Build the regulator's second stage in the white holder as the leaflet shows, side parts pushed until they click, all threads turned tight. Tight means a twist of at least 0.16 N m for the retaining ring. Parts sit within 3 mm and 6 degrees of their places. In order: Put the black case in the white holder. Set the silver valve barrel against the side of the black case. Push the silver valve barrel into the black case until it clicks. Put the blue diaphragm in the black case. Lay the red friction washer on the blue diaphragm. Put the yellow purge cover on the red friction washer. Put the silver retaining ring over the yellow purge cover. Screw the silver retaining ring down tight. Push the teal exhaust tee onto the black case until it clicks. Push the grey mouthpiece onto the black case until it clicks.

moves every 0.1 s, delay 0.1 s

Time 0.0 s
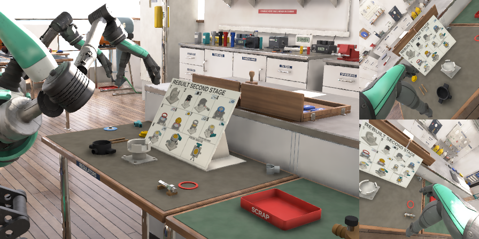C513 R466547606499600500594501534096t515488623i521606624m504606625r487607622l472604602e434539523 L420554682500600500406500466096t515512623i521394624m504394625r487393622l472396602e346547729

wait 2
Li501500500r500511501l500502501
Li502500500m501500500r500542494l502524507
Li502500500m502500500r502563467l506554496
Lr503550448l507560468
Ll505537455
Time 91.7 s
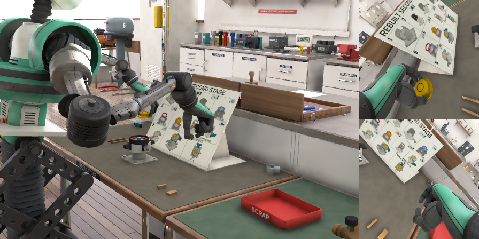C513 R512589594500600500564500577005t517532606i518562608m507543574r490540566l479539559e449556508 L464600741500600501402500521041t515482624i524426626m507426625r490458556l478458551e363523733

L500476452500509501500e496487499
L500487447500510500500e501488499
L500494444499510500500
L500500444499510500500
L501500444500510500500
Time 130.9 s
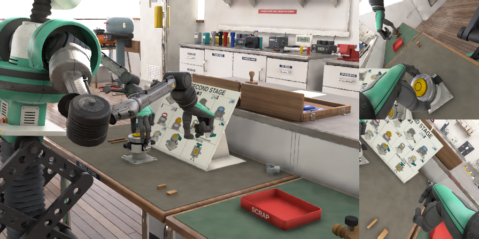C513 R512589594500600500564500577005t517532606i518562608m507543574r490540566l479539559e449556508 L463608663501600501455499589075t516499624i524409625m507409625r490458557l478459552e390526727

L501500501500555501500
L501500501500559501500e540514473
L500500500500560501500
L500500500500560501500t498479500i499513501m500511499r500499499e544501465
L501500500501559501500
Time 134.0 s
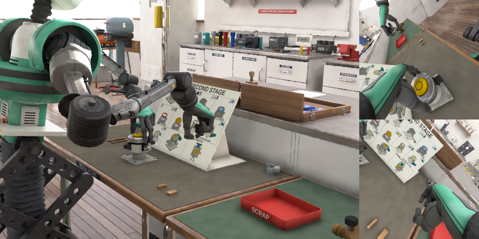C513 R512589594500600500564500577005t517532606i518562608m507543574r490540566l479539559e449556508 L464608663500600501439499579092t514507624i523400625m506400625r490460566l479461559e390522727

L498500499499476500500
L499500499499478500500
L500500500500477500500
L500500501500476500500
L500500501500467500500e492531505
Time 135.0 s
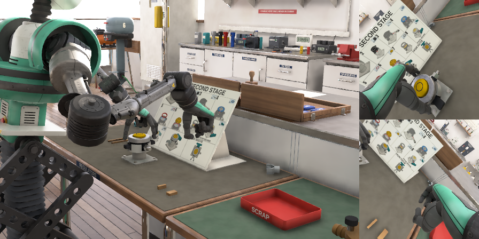C513 R512589594500600500564500577005t517532606i518562608m507543574r490540566l479539559e449556508 L464608663500600499405500468092t514507624i523400625m506400625r490460566l479461559e393533726

L499500499501447500500e536525469
L499500499501456500500
L499500499501472500500
L499501499500487501500
hold
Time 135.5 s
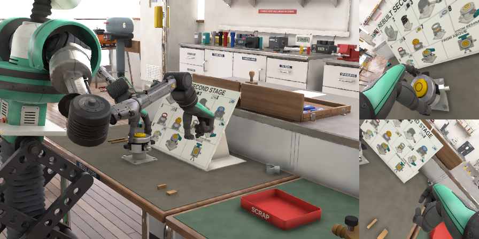C513 R512589594500600500564500577005t517532606i518562608m507543574r490540566l479539559e449556508 L464608663501600501451501413092t514507624i523400625m506400625r490460566l479461559e407545713

hold
Lt501498500i500502500m500502500
L500500499500502500500t501494500i500506500m500505500
L500500499500503500500m500505500
L500500500500505500500t500495500i500505500m500505500
L500500501500514500500t500499500i500506500m500505500e495490508
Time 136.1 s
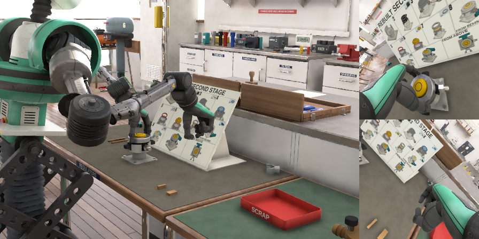C513 R512589594500600500564500577005t517532606i518562608m507543574r490540566l479539559e449556508 L464608663500600500450500413082t515502624i523405625m506404625r490460566l479461559e407545713

L500500501500525500500i500506500m500505500
L500500501500540500500i501500500m500505500
L500500501500551501500t499497500i500501500m501500500e468475528
L499500500500558501500t500489501i500505500m500503500r500500499l500500499
L499500500500559500500t500480501i499509501m500506500r500500497l500500497e464471523
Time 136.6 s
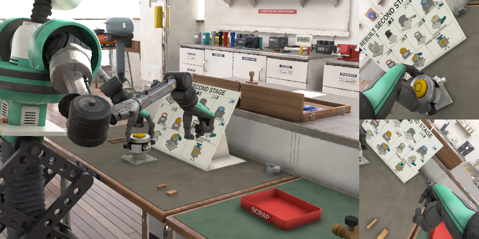C513 R512589594500600500564500577005t517532606i518562608m507543574r490540566l479539559e449556508 L464608663500600501414500448079t516502624i524409625m506409625r490460566l479461559e399537721

L499500500500560500500t500476500i499511500m500510499l501500497
L500500501500558500500i499512500r500500497e485463508
L501500501499545500500t499478500i499513500m500511499r500500497l501499497
L501499501499530500500
L501499500499522500500r500500497l500500498
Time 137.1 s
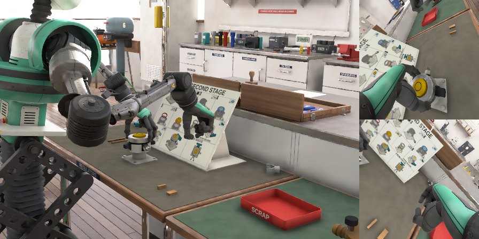C513 R512589594500600500564500577005t517532606i518562608m507543574r490540566l479539559e449556508 L463608663500600501408500540075t516499624i524409625m506409625r490460562l479461556e389522728

L501500500500521501500r500500497l500500498
L501499501500520501500e517473487
L501499502500520500500
L501500501500523500500r499499498l500499499e492524508
L501500501500526500500e487545512
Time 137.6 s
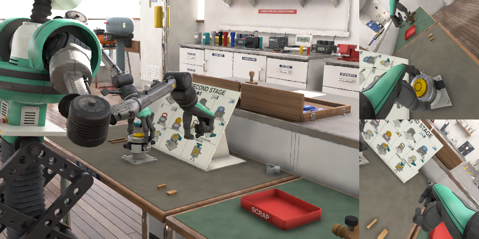C513 R512589594500600500564500577005t517532606i518562608m507543574r490540566l479539559e449556508 L463608663500600501429499570075t517499624i524409625m506409625r491460558l479460553e394510724

L500500502499528501500e488549509
L500500502500529501500r500499499l500499499e496542502
L500500502500538501500
L500500502500550501500
L500500502500558501500t497479499r500498499e536517478
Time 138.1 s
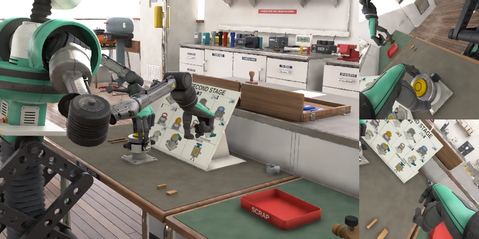C513 R512589594500600500564500577005t517532606i518562608m507543574r490540566l479539559e449556508 L464608663500600501471499596075t517499625i524409625m506409625r490458556l478459551e392530726

L500500502500560501500
L500500502500560501500e543503467
L501499502501558501500
L501499501501551500500
L501499501501541501500e525498474
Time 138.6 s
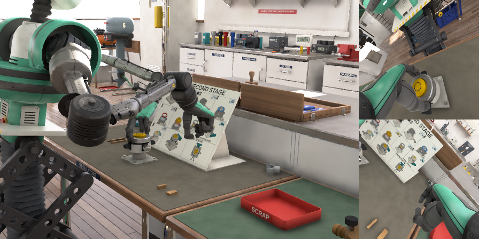C513 R512589594500600500564500577005t517532606i518562608m507543574r490540566l479539559e449555508 L463608663501600500565500576075t515498624i524408625m506408625r490457556l478458551e410535713

L501499501501525501500
Lt500480500i499514500m501513499
L500499501501503500500
hold
hold
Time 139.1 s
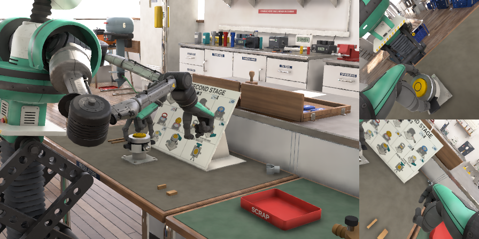C513 R512589594500600500564500577005t517532606i518562608m507543574r490540566l479539559e449556508 L463609663500600500589500545075t515498624i524409625m506408625r490457556l478458551e417535706

L501499501501498500500t500489501i499508501m500507500
L501498501501495500500t500499500i500501500m500501500
L501498501501487500500t500501500i500499500m500499500
L500498501500477500500t500502500i500499500m500499500
L500499501500461500500t500502500i500499500m500499500e477500524
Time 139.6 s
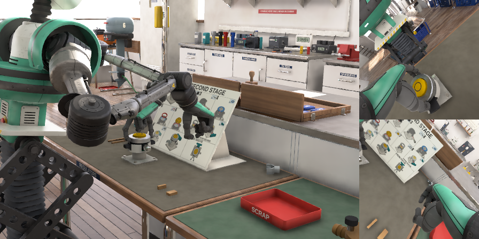C513 R512589594500600500564500577005t517532606i518562608m507543574r490540566l479539559e449556508 L464608663500600500586499552078t515499624i524407625m506406625r490457556l478458551e416535707

L500500501500448500500t500503500i500498500m500498500
L500500501500441500500t500506500i499492500m500493500r500501502l500501502e460497534
L499500501500440499500i499493500m500493500r500502506l501502505
L499499500500440499500i499497500m500496500r500501504l500501504e457489529
L499499499499441499500r500503504
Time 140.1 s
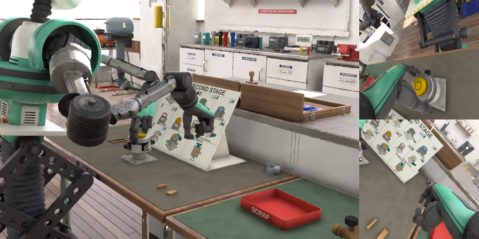C513 R512589594500600500564500577005t517532606i518562608m507543574r490540566l479539559e449556508 L464608664500600502519498598092t515506624i524398625m506399625r490458558l478460553e401534721

L500499499499450500500m501501500r500502504l500500502e474477515
L500499499499461500500i500501500e488472507
L500499499500467499500
L500500499500469499500r500500502l500500502
L500499499499471499500e504470496
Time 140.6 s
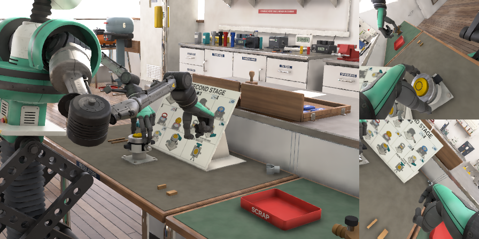C513 R512589594500600500564500577005t517532606i518562608m507543574r490540566l479539559e449556508 L464608663500600502443499582092t515507624i523400625m507399625r490461564l478460557e390523727

L499500499499474500500r500499501
L499500499499475500500r500499501l501500501
L500500500500474500500l501501501
L500500501500467500500
L500500501500455499500e497536501
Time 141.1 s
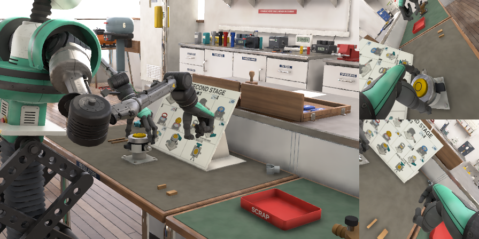C513 R512589594500600500564500577005t517532606i518562608m507543574r490540566l479539559e449555508 L463608663500600500413499549092t515507624i523400625m507399625r490460566l479460559e389520728

L500500500500444499500
L501499499500440499500e527532485
L501499499500439499500
L501500500501440499500e541528471
L500500500501445500500
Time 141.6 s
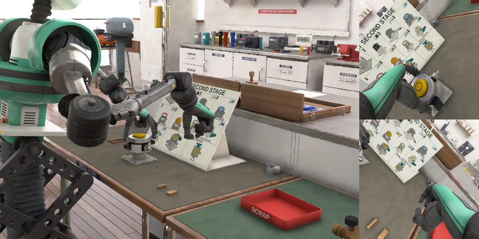C513 R512589594500600500564500577005t517532606i518562608m507543574r490540566l479539559e449556508 L464608663500600499407500462092t515507624i523400625m507399625r490460566l479461559e395537724

L499500499501454501500
L498500499501468501500
L499500499501484501500
hold
hold
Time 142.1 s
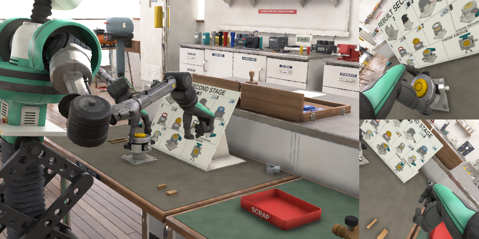C513 R512589594500600500564500577005t517532606i518562608m507543574r490540566l479539559e449556508 L464608663501600500452501412092t515507624i523400625m507399625r490460566l479461559e407547713

L499500500
Lt500497500i500504500m500503500
Lt500495500i500506500m500505500
L500500500500501500500i500506500m500505500e500496501
L500500500500503500500t500496500i500506500m500505500
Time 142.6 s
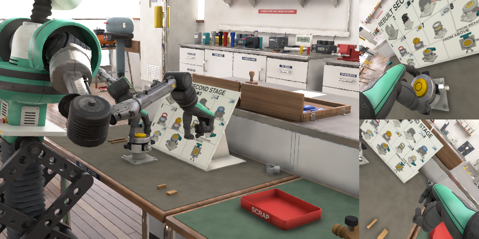C513 R512589594500600500564500577005t517532606i518562608m507543574r490540566l479539559e449556508 L464608663500600501452501412084t515503625i523405625m507403625r490460566l479461559e407547713

L500500500500505500500t500496500i500506500m500505500
L500500500500514500500t500495500i500506500m500505500
L500500500500525500500t500501500i500501500m500505500
L500500501500538500500t500498500i500502500m500501500e478479523
L500501501500548500500t498489501i500506501m500503500r500500499l500500499
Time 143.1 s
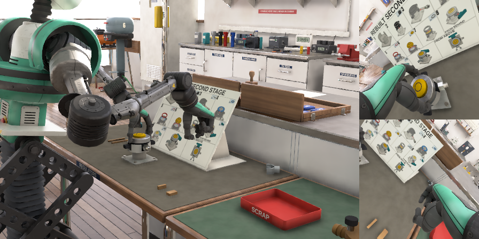C513 R512590594500600500564500577005t517532606i518562608m507543574r490540566l479539559e449556508 L464608663500600501432501427079t516502624i523409625m506409625r490460566l479461559e404544716

L500500500500554500500t499480501i500510501m500506500r500500497l500500497e465473528
L500500501500554501500t498475500i500512500m500509499l501500497
L500499501500547500500r500500497
L501499501499537500500t495478500r500500497l501499498e482479510
L501499500499522500500t491478499r500500497l500500498
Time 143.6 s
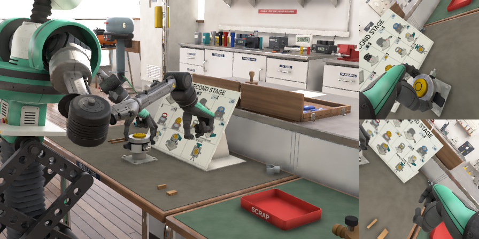C513 R512589594500600500564500577005t517532606i518562608m507543574r490540566l479539559e449556508 L464608663500600501400500502074t523499625i523410625m505410625r490460563l479461556e390533727

Lt487478499i500513500r500500497l500500498
Lt484478499r500500497l500500498
L500499502500502499500t483478499l500499498
Lt482478499m502508500r500499498l500499498
hold
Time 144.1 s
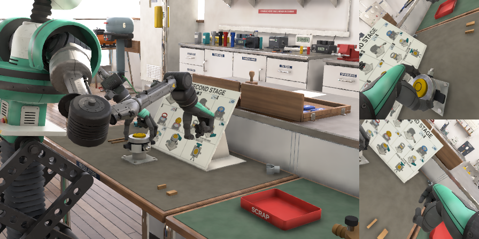C513 R512589594500600500564500577005t517532606i518562608m507543574r490540566l479539559e449556508 L464608663501600500401501513074t524499625i523410625m505410625r491460559l479460553e388529728

hold
Lt491489500i501506500m501504499
Lt501500500i500501500m500500499r500500501l500500501
Lt500501500i500499500m500499500
Lt500501500i500499500m500499500
Lt499501500i500498500m500498500
Lt499502500i500498500m500497500
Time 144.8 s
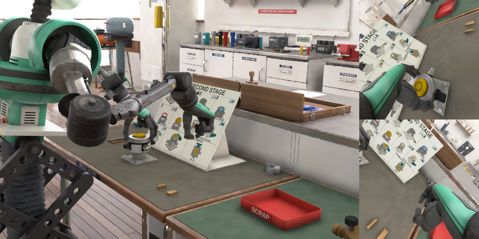C513 R512589594500600500564500577005t517532606i518562608m507543574r490540566l479539559e449556508 L464608663501600501401501515079t525502624i523407625m505408625r491459559l478460553e387529728

Lt495507500i500492500m500492500r500500502l500500502
Lt493507500r500502503
Lt493503500m501495500r500502503
Lt496499500r500501503l500500502
L500497499t497498500i501500500
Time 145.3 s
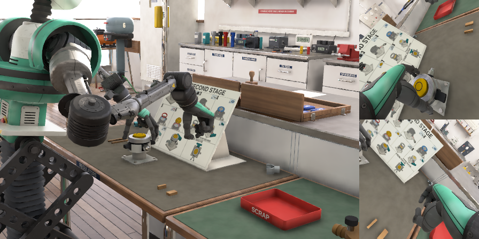C513 R512589594500600500564500577005t517532606i518562608m507543574r490540566l479539559e449556508 L464608663501600501401501515094t517509624i523399625m506400625r491461562l478460555e387529728

L500491499500500501500
L500482499r499499503l501501504
L500473500
L499473500
L499480500
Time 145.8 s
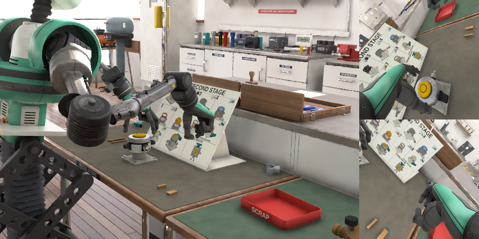C513 R512589594500600500564500577005t517532606i518562608m507543574r490540566l479539559e449556508 L464601663500600501401500515092t515507624i524399625m506400625r490460566l479461559e387526729

L500490499
hold
L500499500
hold
hold
hold
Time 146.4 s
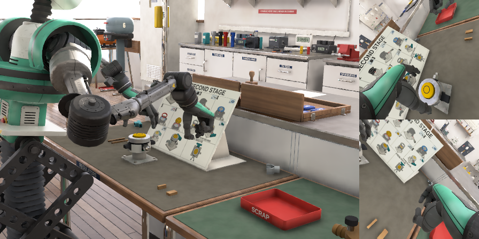C513 R512589594500600500564500577005t517532606i518562608m507543574r490540566l479539559e449556508 L464597663500600501401500515093t515507624i524399625m506400625r490460566l479461560e386523729

Rt500499501i500502502
Rt501493508i498510511
Rt501478517i497526517
Rt501464516i498535513
Rt499468509i500529504
Rt497479501i501517498
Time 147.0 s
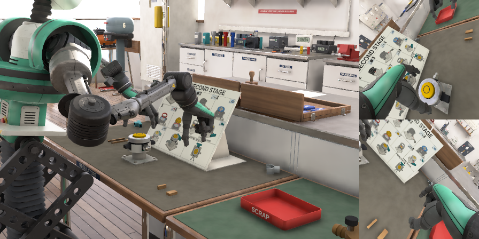C513 R512589594500600500564500577051t519503625i515595626m507543574r490540566l479539559e449556508 L464597663500600501401500515093t515507624i524399625m506400625r490460566l479461560e386523729

Rt497490498
hold
hold
B500502503
B500508512
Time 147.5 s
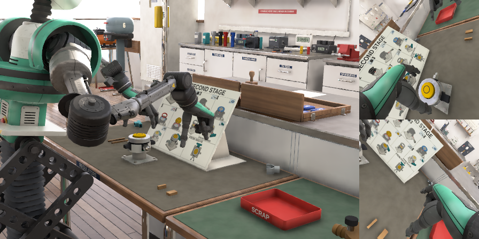C513 R512589594500600500564500577071t515488623i516606624m507543574r490540566l479539559e449556508 L464597663500600501401500515093t515507624i524399625m506400625r490460566l479461560e386523729

B501517526
B502527540
B502536552
B501544563
B501550572
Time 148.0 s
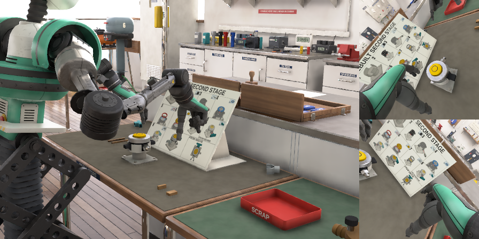C513 R507590620500600500554500584072t515488623i516606624m507543574r490540566l479539559e453556523 L450597682500600501400500503093t515507624i524399625m506400625r490460566l479461560e369523737

B501553578
B501555581
B500556583
B501555581
B501552577
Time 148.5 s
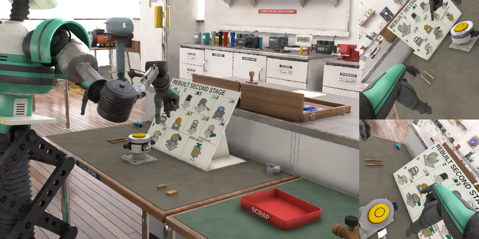C513 R482590675500600500529500596072t515488623i516606624m507543574r490540566l479539559e457556566 L410597720500600500403500476093t515507624i524399625m506400625r490460566l479461560e318523750

B501547569
B501541561
B501533549
B502525537
B501515522
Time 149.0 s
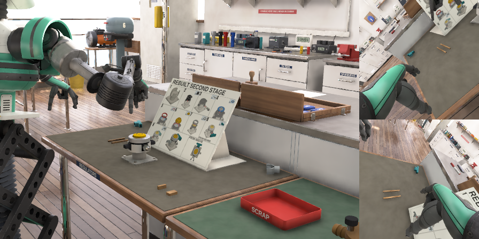C513 R452589712500600500508500600072t515488623i516606624m507543574r490540566l479539559e451556602 L373597740500600500410500456093t515507624i524399625m506400625r490460566l479461560e274523750

hold
hold
hold
hold
hold
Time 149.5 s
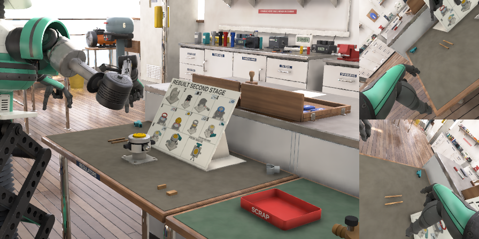C513 R449590715500600500506500600072t515488623i516606624m507543574r490540566l479539559e449556608 L369597741500600501412500453093t515507624i524399625m506400625r490460566l479461560e267523748

R499501507500499500500t500501500i500499500
R501503514500498500500t500504501i500496501
R502506526500496500500t499506501i499495501
R501508536500495500500i499498500
R501509540501495500500t500507502i500498501m500500499r500500499l500500499
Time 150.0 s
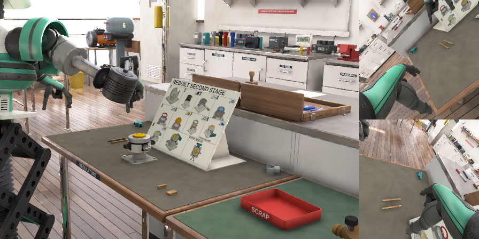C513 R449591723500600499502501600062t515493624i515597626m507543574r490540566l479539559e453552613 L369597742500600501412500453093t515507624i524399625m506400625r490460566l479461560e267523749

R503508534501496500500t500503500i500503499m500500501r500500499l500500501e521468534
R504506526501497500500t500502500i500504499m500500501l500500501e507500526
R502505523501498500500t500505500i500499500m500500499r500500499l500500499e497529522
R499506523501497500500t500499500i500501500m499500500r500500501l501500500e491541523
R499506524500497500500t500503501i500496501m500500499r500500499l500500499e490536524
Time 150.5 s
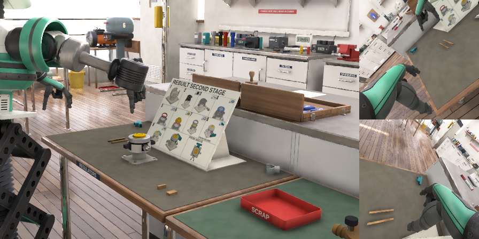C513 R450595737500600500497500600056t515499625i515597626m507543573r490540565l479539559e461546628 L369597742500600501412500453093t515507624i524399625m506400625r490460566l479461560e267523749

R500507532500496500500t500498500i500501500m500500501r500500501l500500501
R502511546500494500500t500504500i500497500m500500499r500500499l500500499
R502515559500492500500t500506500i500496501m500500497r500500497l501500497
R502516564501491500500
R501516564501491499500t500494499i500503499m500500502r500500502l500500502
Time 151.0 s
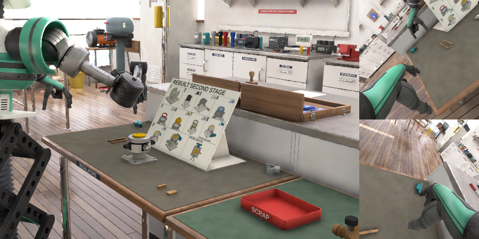C513 R451600759500600499487501599051t515503625i515594627m506543572r490540563l479539557e455563649 L369597742500600501412500453093t515507624i524399625m506400625r490460566l479461560e267523749

R502516563501492499500r500500502l500500502
R503515560501493499500i500503498r500500502
R503517555501493500500i500502499r500500501l500500501
R502517540501495499500i500502499
R501515520i500502499
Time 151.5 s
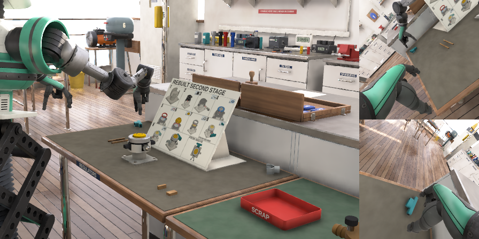C513 R452608788499600499473501596056t515496624i515592627m506543574r490540566l479539559e441562683 L369597742500600501412500453093t515507624i524399625m506400625r490460566l479461560e267523749

R502510505501500499500i500502499
R502505499i500502499
Ri500507498
Ri500502499
Ri500502499
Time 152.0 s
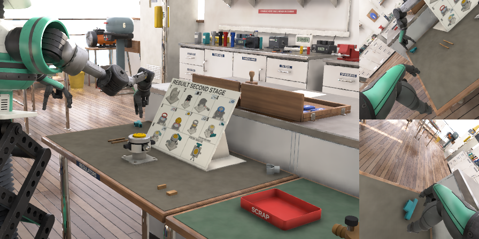C513 R453612791500600500473500596056t515496624i515591628m506543574r490540566l478539560e437560689 L369597742500600501412500453093t515507624i524399625m506400625r490460566l479461560e267523748

Ri500507498
hold
hold
hold
Ri500502499
R501500500i500502499
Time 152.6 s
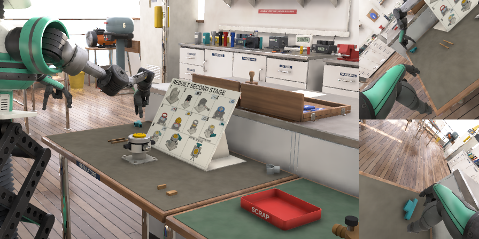C513 R453612791500600500473500596057t515496624i515593627m506543574r490540566l478539560e437560689 L369597742500600501412500453093t515507624i524399625m506400625r490460566l479461560e267523749

Ri500502499
R501499500i500502499
Ri499507498
Ri500502499
Ri499507498
R500502501500501500500i500502499
R500506504500504500500i500508498
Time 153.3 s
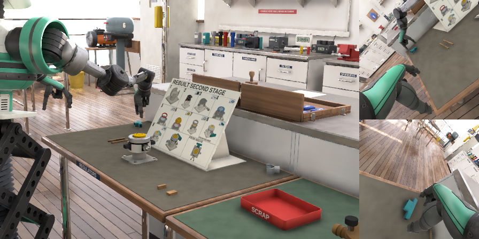C513 R453612791500600500473500596055t515496624i515590628m506543574r490540566l478539560e437559689 L369597742500600501412500453093t515507624i524399625m506400625r490460566l479461560e267523749

R500513506500505500500i500507498
R500521505500504500500i500508498
R500526502i500507498
R500525500500501500500
R500518500
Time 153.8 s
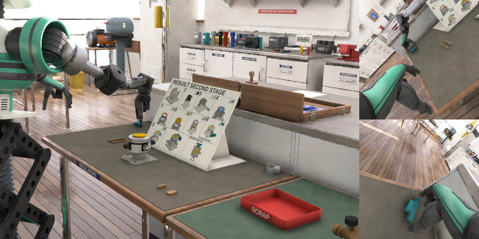C513 R453620793500600500478500598057t515496624i515593627m506543574r490540566l478539560e434559693 L369597742500600501412500453093t515507624i524399625m506400625r490460566l479461560e267523749

R500510500
R500504500i499506498
R500502499i500503498
Ri500499499
Ri500505497
